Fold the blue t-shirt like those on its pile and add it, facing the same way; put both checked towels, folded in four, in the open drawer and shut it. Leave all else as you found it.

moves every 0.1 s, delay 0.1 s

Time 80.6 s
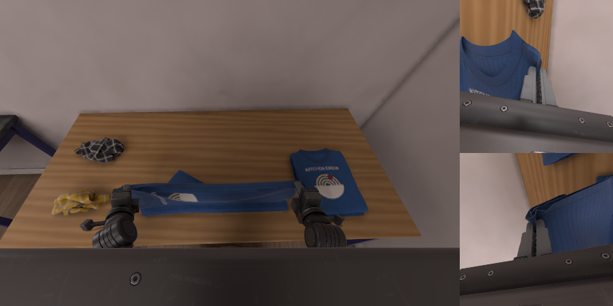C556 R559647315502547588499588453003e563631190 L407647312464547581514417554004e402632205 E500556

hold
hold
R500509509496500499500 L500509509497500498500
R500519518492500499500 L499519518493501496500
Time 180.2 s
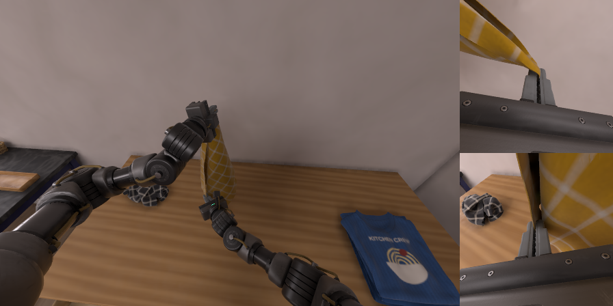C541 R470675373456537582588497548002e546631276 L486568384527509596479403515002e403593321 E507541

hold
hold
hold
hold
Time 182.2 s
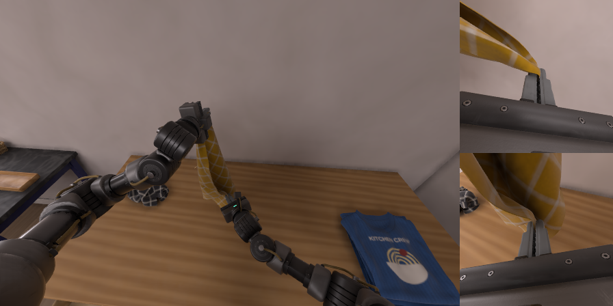C541 R501666366469541586589480541002e574636269 L478570383522517596485403520002e403600317 E507541

R532487497501501491500 L489505498496499502500e516532486
R533486498500500487500 L487507498495498502500e523536482
R535486498500499485500 L485510499494497502500e517526486
R535485498500498485500 L484512499494497502500e511517489
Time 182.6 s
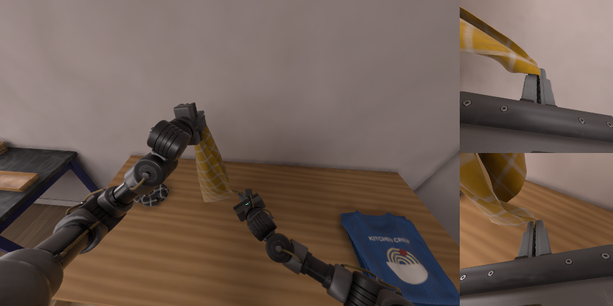C541 R516659365477546586583463542002e586634270 L472574383518525595487405528002e411613310 E507541

R535483498499498485500 L484515498494497501500e506514489
R534483498499499485500 L483516497494497501500e501510491
R533481499500499485500 L483518497494497502500e499509491
R531482499500498485500 L485519497494498502500e497508491
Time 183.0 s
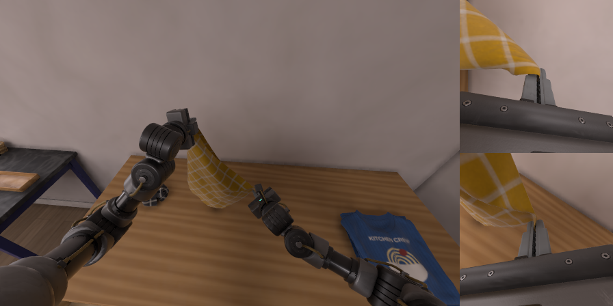C541 R529652364485550585573448544002e599628271 L466581381515533593488407535002e413619305 E507541

R531481500499498485500 L486519497494497502500e495505492
R529481499499498486500 L490521496493497502500e495505493
R526481500499497486500 L491522497492497501500e499505494
R523481501498495486500 L493524496490497499500e507508493
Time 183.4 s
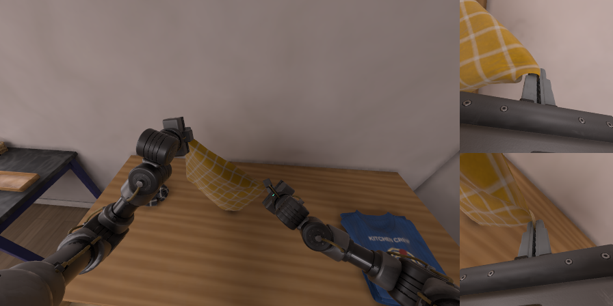C541 R542644364493554584558434547002e609621273 L461590380510543590488411544002e412622302 E507541

R522481501497494486500 L493526496490497499500e506508493
R521481500497494486500 L494528496490497499500e506509492
R521480501498495486500 L494529496490497499500e506509491
R519480502498495486500 L494531496490497498500e505508490
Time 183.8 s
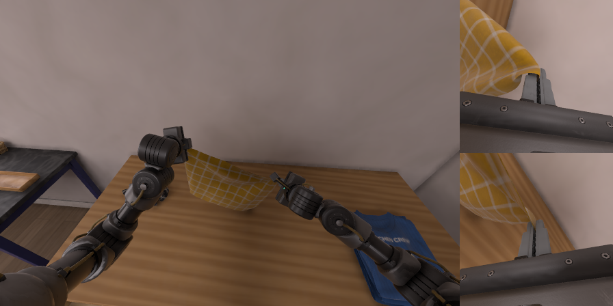C541 R552635365498558582539425554002e609622271 L458602378507556583485419556002e415626298 E507541

R517478503497494486500 L495534495489497498500e505509489
R517478503497494485500 L495535495489497499500e506510489
R517479503498495485500 L496536496490497499500
R515480503498496486500 L497535496491497499500
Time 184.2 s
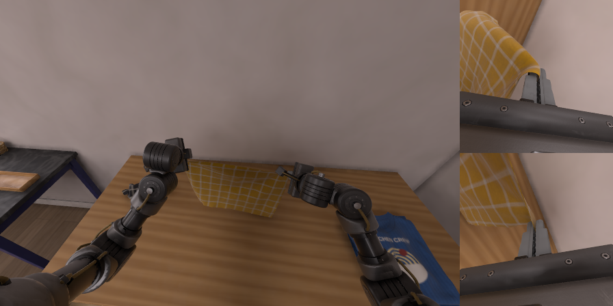C541 R560625366503560580514421559002e587632272 L457619376505569572479430569002e418631293 E507541

R511489500498498491500 L498521497494498500500
L497506499
hold
hold
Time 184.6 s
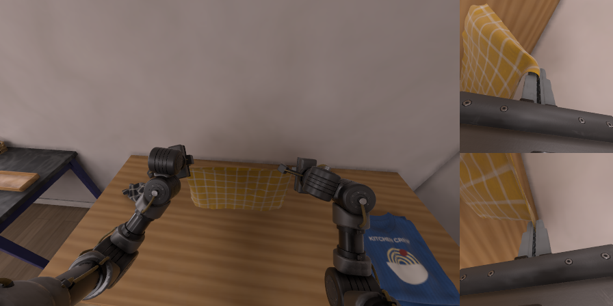C541 R561623366505561579509421561002e573634274 L457623376504572569478433571002e419632291 E507541

hold
L497499501
hold
hold
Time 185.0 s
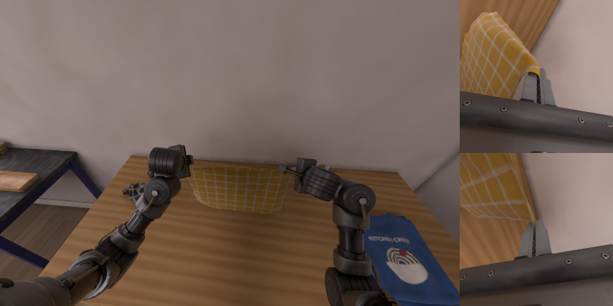C541 R561623366505561579509421561002e573634274 L457623376504572569478433571002e419632291 E507541

hold
hold
hold
hold
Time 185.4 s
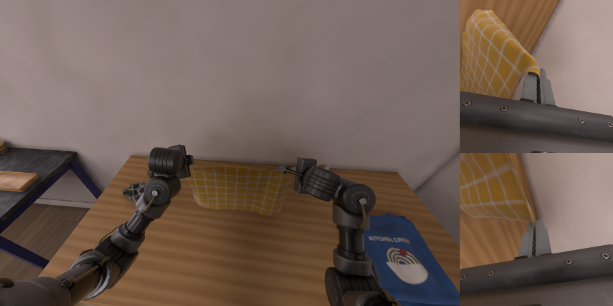C541 R561623366505561579509421561002e573634274 L457623376504572569478433571002e419632291 E507541

hold
hold
hold
hold
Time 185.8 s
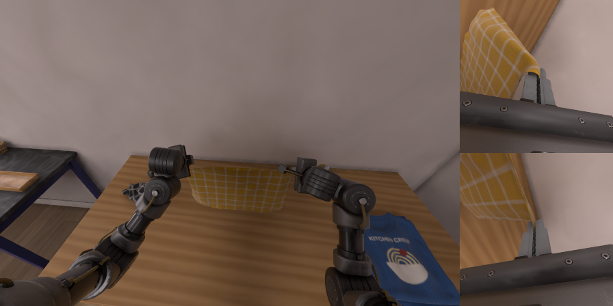C541 R561623366505561579509421561002e573634274 L457623376504572569478433571002e419632291 E507541

hold
hold
hold
hold
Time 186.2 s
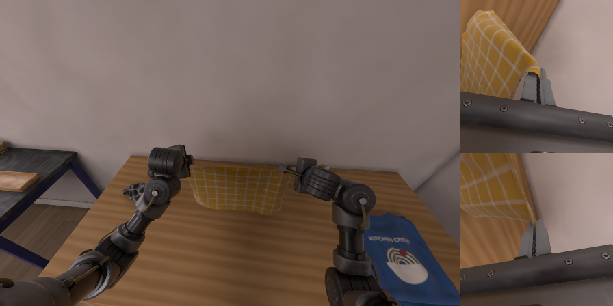C541 R561623366505561579509421561002e573634274 L457623376504572569478433571002e419632291 E507541

hold
hold
hold
hold
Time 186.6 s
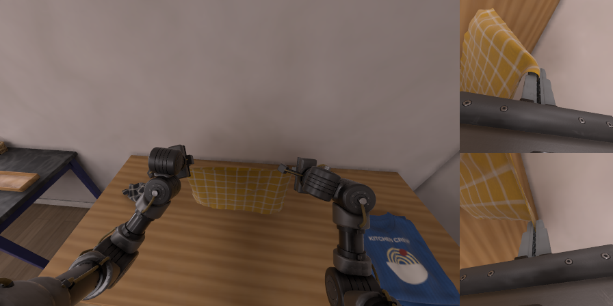C541 R561623366505561579509421561002e573634274 L457623376504572569478433571002e419632291 E507541

hold
hold
hold
hold
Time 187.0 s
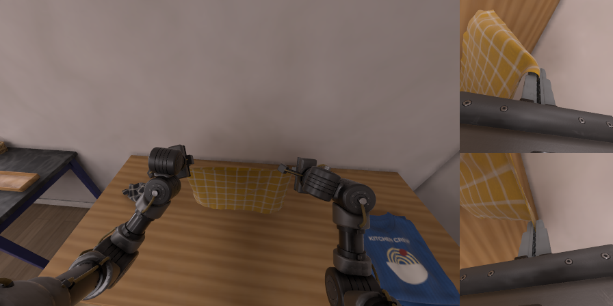C541 R561623366505561579509421561002e573634274 L457623376504572569478433571002e419632291 E507541

hold
hold
hold
hold
Le504502497
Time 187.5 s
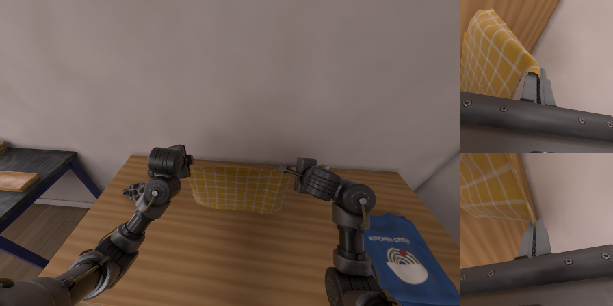C541 R561623366505561579509421561002e573634274 L457623376504572569478433571002e419632291 E507541

Le510506493
Le514507492
Le516507492
Le517507492
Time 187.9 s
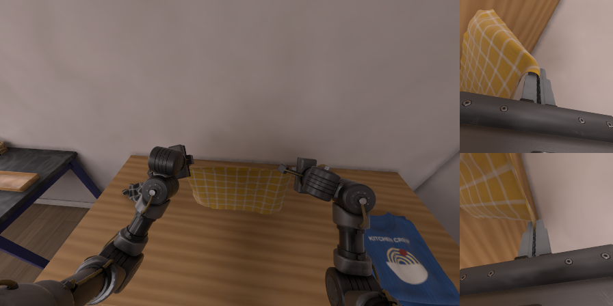C541 R561623366505561579509421561002e573634274 L457623376504572569478433571002e425635288 E507541

Le518505493
Le518504494
R493499501500500501500 L487499501501500501500
R476500502500499503500 L471499502503499501500
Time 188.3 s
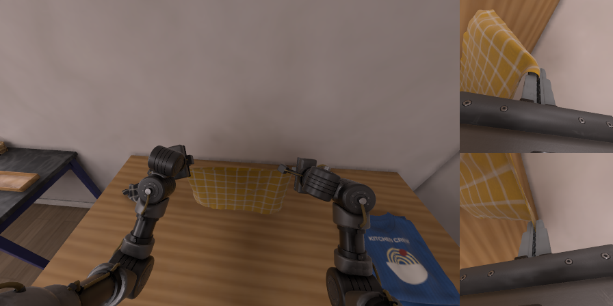C541 R557623366504561579510421561002e573634274 L454623376504571570479432570002e431637285 E507541

R465500503500499504500 L462499502504499501500
R464500502500498505500 L462500502504499501500
R470500501500498506500 L467500501504499502500
R476501500500498506500 L473500499504498502500
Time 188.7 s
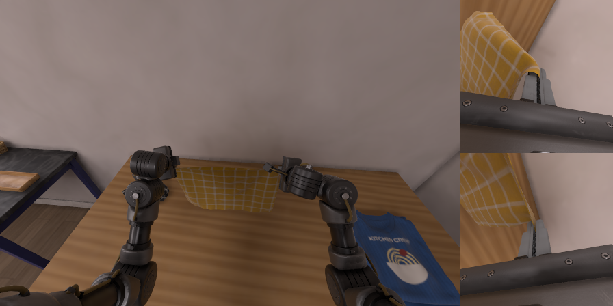C541 R543623367497561579514422561002e574632277 L440624376503568574478428566002e436640280 E507541

R482504497499498505500 L478501497504498502500
R485507493499498503500 L481505493503498502500
R487511488499499502500 L483509489503498501500
R489515484498500502500 L485513484503498501500
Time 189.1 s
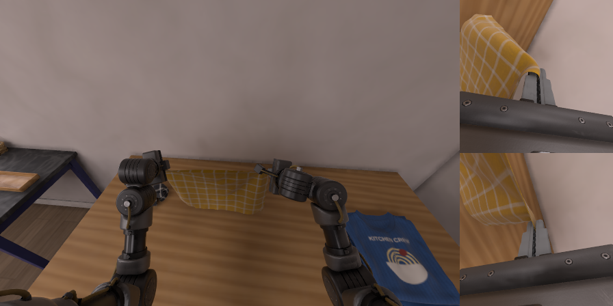C541 R536626364492562578515424563002e573633275 L433627374500565576477426563002e436642273 E507541

R492518481498499502500 L488516481503498501500
R495519479498499502500 L490517480503498501500
R497519478498500502500 L493517479502498501500
R499519479498500502500 L494516479
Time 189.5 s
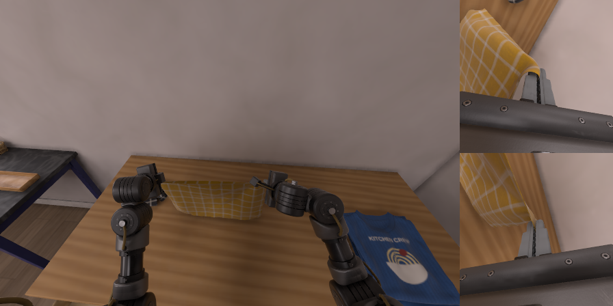C541 R532634355490564576517426565002e578636269 L430634365497562578476424560002e436646259 E507541

R499519479497499501500 L495516479500499501500e492505472
R500519478497500501500 L496517478499499501500e483504471
R499520476497500501500 L495517477499500502500e478503469
R500520476497500501500e530496492 L497517477499500501500e479500468
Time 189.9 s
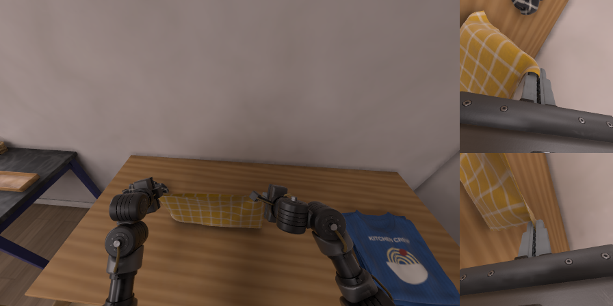C541 R532641346488567573517428568002e583638262 L428642355496563577476424561002e431648246 E507541

R500520476497500501500e537490498 L497517476499500501500e482499468
R501520477497499501500e538486503 L498517477499500501500
R500521477497499501500e538481508 L497517478499500501500
R500520477497500501500e539474515 L496517479499500501500
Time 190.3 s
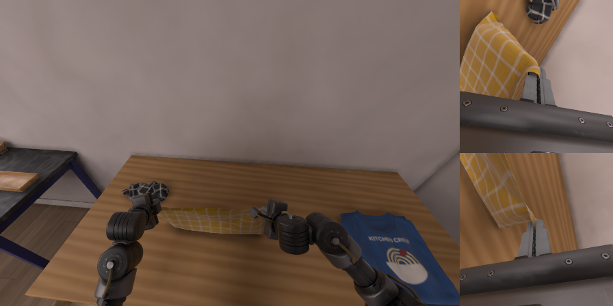C541 R530649336486569571517431570002e599632265 L427650345495565576476425562002e427647233 E507541

R500521477497500501500e537467523 L496517479499500502500
R500521478496499501500e532461533 L496517479
R501522478496499501500e524455537 L496516479499499501500
R501522477496500501500e514452541 L497516479499499501500
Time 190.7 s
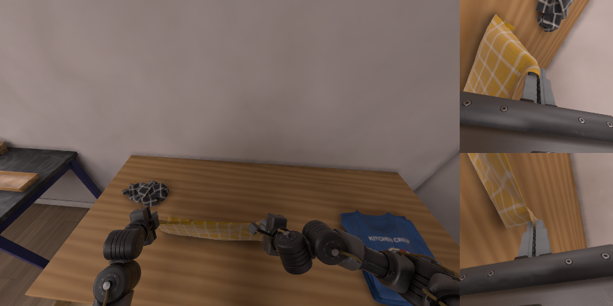C541 R529656327485571569517433573002e611615279 L426658336494566575477426563002e429646221 E507541

R503522476496500501500e503452543 L497516479
R502520477496500501500e491457542 L497515479499500501500
R502520477496500501500e479458541 L497515479499500501500
R503519477496500501500e468461541 L496514480499500501500
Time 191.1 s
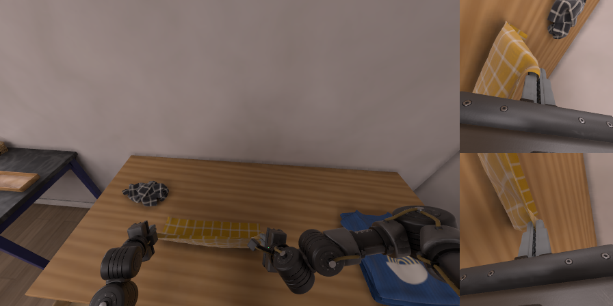C541 R527665316482574565517437576002e606594299 L425666325492567573478427565002e430643210 E507541

R505518477496500501500e458465537 L497513480498500501500
R505517478496501501500e456473529 L497512480498499501500
R505516478497501501500e458484518 L497511479499499502500
R506515479497501501500e465497511 L498510479499500502500
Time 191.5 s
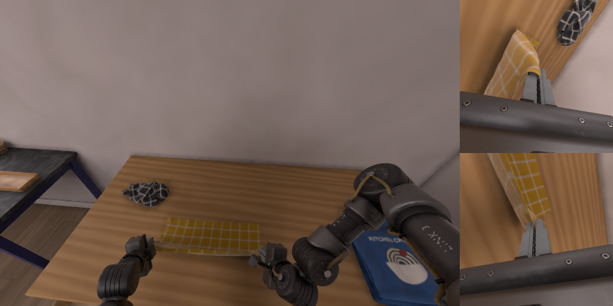C541 R527670308481575563518440578002e585581313 L425671317491569572478428566002e433639200 E507541

R506510484e481503504 L498507485
R505505493e499505500
Re505503499 L499500500
hold
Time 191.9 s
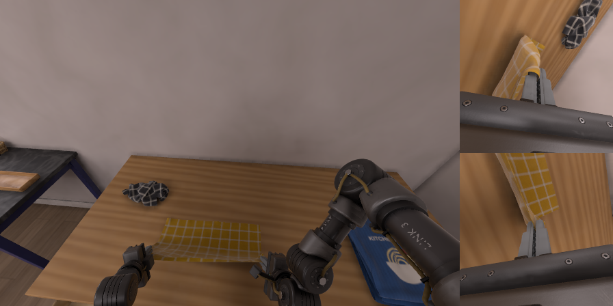C541 R527672304480576562518441579002e579582314 L425673313490570571479429567002e432637197 E507541

hold
hold
hold
hold
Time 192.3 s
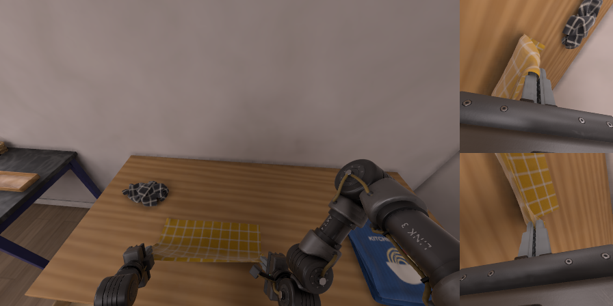C541 R527672304480576562518441579002e579582314 L425673313490570571479429567002e432637197 E507541

hold
hold
R503501506498500499500 L499499508498498499500
R500502511496500498500 L499500514496497497500
R502502516495501497500 L500500518495497496500
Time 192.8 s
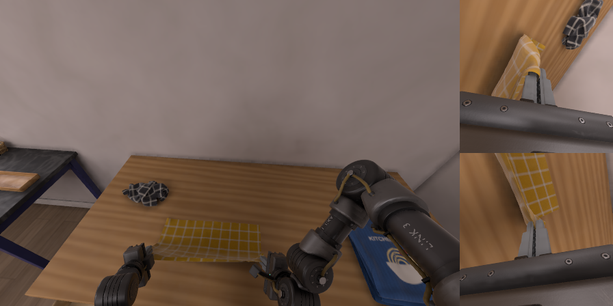C541 R527673306481578559517443580002e593589308 L425673316491572569475432569002e434639201 E507541

R507501519496501497500 L502500518495497496500
R508501522496501496500 L501500518494497496500
R504502521495501496500e498522485 L499502520494496495500
R503505521495502495500e492512496 L498504522493496494500e492510534
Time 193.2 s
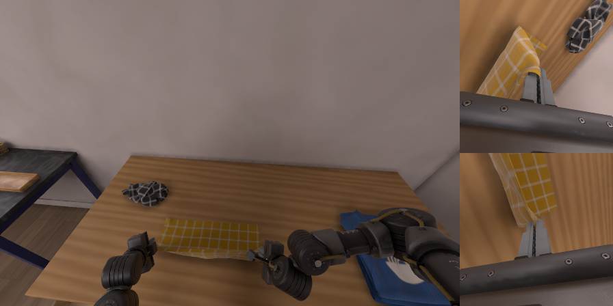C541 R527673315485583554515448584002e602606294 L425674324492578562467440573002e432644214 E507541

R504507522494501495500 L499506522492495495500e492508535
R504509521494501496500 L501506521492494495500e499507536
R504512521494501497500e494499504 L502509520492494495500
R503515521493500497500e495501502 L501512520491494496500
